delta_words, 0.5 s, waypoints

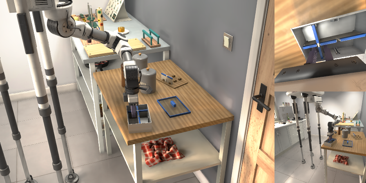R -49 831 1294, 0 100 -1, 9 -1 -100, 24. Base. Camera 864, -2 48 88, 100 4 0

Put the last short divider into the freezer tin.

R right 18 up 58 away 9 tipaway 0 B500500500
